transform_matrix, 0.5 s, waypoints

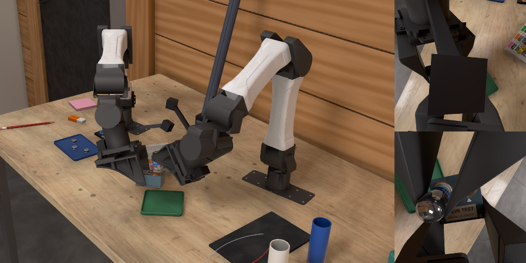R 395 120 959, 10 41 -91, 82 49 31, 60. L 357 129 1007, 15 -74 -66, -97 0 -23, 21. Camera 1210 895 1645, -71 -54 -45, -62 78 3
right matrix: -0.569 0.816 0.101 0.395 0.773 0.488 0.406 0.120 0.282 0.309 -0.908 0.959; gripper: 0.060
left matrix: -0.176 -0.972 0.154 0.357 -0.673 0.005 -0.739 0.129 0.718 -0.234 -0.656 1.007; gripper: 0.021

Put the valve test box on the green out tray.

right matrix: -0.569 0.816 0.103 0.395 0.772 0.487 0.409 0.122 0.283 0.312 -0.907 0.958; gripper: 0.050
left matrix: -0.203 -0.967 0.155 0.356 -0.639 0.011 -0.769 0.132 0.742 -0.255 -0.620 1.005; gripper: 0.016
